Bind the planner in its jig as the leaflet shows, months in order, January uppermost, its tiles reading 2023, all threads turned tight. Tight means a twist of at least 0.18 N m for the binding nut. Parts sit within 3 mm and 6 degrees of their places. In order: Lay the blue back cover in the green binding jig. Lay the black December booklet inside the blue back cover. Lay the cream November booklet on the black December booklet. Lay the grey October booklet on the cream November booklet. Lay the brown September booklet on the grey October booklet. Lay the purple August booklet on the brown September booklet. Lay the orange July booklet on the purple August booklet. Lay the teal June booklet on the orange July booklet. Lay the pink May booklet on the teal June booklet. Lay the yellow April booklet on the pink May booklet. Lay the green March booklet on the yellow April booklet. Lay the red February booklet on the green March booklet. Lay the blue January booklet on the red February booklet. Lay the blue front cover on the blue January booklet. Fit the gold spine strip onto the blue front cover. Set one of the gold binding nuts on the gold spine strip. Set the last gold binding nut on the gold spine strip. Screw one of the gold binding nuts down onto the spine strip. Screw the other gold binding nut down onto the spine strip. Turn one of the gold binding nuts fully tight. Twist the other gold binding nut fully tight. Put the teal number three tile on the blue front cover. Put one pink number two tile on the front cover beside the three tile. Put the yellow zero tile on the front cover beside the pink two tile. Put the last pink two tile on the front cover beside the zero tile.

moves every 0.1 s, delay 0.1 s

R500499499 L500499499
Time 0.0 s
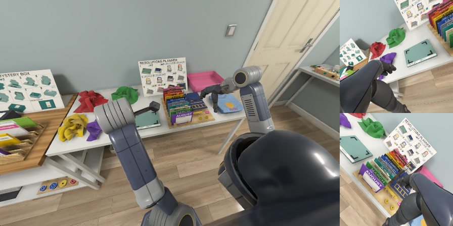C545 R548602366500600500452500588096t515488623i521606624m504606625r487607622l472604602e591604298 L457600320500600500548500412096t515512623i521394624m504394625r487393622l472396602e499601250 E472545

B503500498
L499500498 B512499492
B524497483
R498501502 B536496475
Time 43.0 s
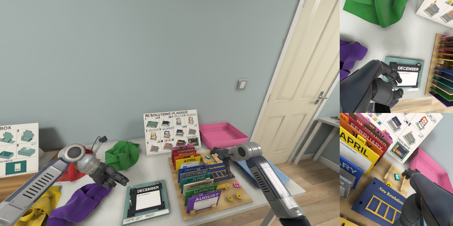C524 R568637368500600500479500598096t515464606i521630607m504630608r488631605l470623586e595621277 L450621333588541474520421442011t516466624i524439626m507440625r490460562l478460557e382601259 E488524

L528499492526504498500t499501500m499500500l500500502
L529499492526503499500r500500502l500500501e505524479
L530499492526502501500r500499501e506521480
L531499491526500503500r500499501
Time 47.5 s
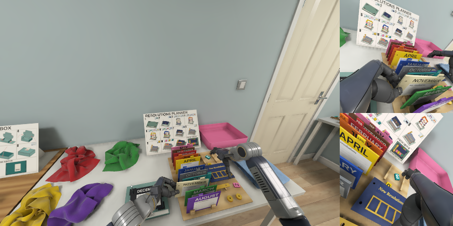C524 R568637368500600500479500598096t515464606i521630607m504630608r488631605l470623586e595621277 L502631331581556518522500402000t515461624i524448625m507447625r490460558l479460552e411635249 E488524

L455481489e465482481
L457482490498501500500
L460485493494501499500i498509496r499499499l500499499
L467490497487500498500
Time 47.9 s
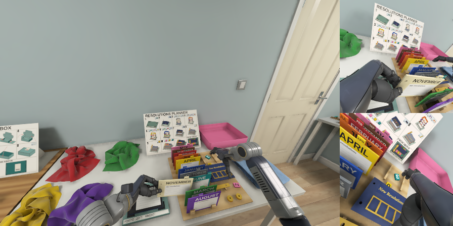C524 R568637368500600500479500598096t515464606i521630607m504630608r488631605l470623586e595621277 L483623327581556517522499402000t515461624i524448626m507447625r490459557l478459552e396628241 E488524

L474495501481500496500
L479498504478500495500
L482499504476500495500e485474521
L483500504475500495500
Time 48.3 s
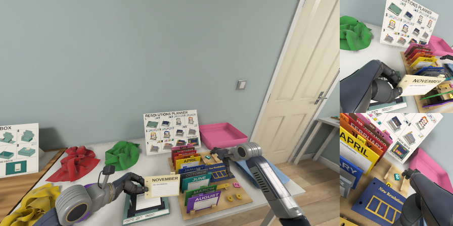C524 R568637368500600500479500598096t515464606i521630607m504630608r488631605l470623586e595621277 L471620326584554503521473406000t515461624i524448626m507447625r490458556l478458551e387618244 E488524

L483500505475499495500
L483500504475500496500
L483500504475500496500
L483501504475499495500
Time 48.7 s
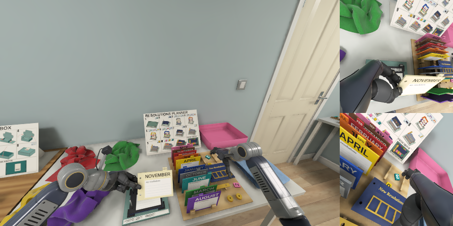C524 R568637368500600500479500598096t515464606i521630607m504630608r488631605l470623586e595621277 L463620328588546484519438424000t515461624i524448626m507447625r490458556l478458551e383608253 E488524

L483501504475499495500e501484519
L483502504475500495500e502484520
L484503504475500495500e505487521
L487507503477500495500
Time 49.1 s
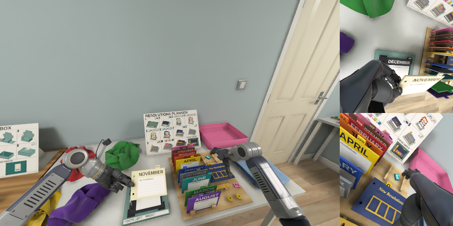C524 R568637368500600500479500598096t515464606i521630607m504630608r488631605l470623586e595621277 L456621329591530470514412454000t515461624i524448626m507447625r490458556l478458551e384602261 E488524

L490513501479500496500
L494521500481500497500
L497525499483500497500
L499521499488500498500
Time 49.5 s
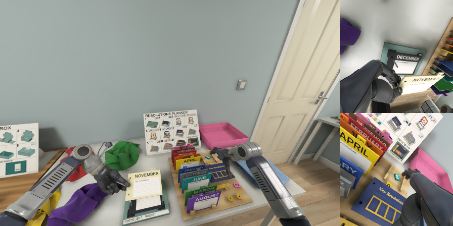C524 R568637368500600500479500598096t515464606i521630607m504630608r488631605l470623586e595621277 L451626330592512464507401485000t515461624i524448626m507447625r490458556l478458551e388601268 E488524

L500514499493500499500
L500506499496500500500
L500501499499500500500
hold
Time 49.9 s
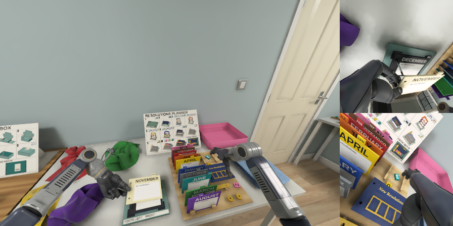C524 R568637368500600500479500598096t515464606i521630607m504630608r488631605l470623586e595621277 L451632330593505462505400500000t515461624i524448626m507447625r490458556l478458551e391603271 E488524

hold
L500502499498498502500
L499504499495497503500
L499505498496498502500
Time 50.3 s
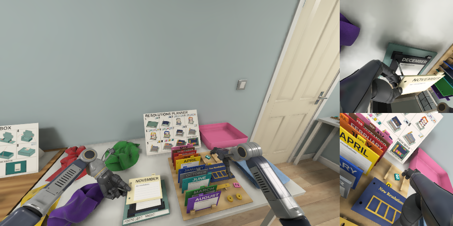C524 R568637368500600500479500598096t515464606i521630607m504630608r488631605l470623586e595621277 L451633330593506464506400500000t515461624i524448626m507447625r490458556l478458551e391603271 E488524

L500504499497499502500
L500505499
L500506499
L500505499
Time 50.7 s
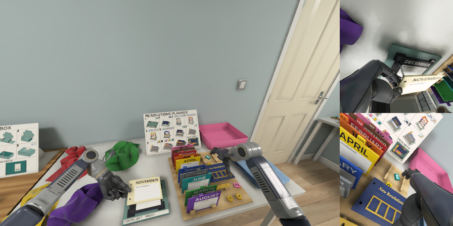C524 R568637368500600500479500598096t515464606i521630607m504630608r488631605l470623586e595621277 L451635330594507465509401506000t515461624i524448626m507447625r490458556l478458551e391603272 E488524

L500503499
L500502499e500498501
Le499497501
hold
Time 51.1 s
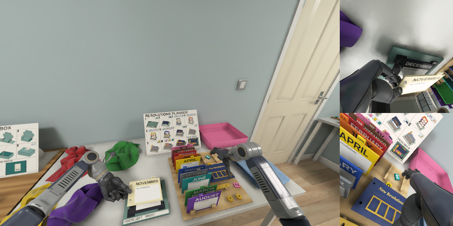C524 R568637368500600500479500598096t515464606i521630607m504630608r488631605l470623586e595621277 L451637330594506465509401506000t515461624i524448626m507447625r490458556l478458551e392603272 E488524

hold
L500505499499500505500
L500510499498500510500
L500511499498500511500
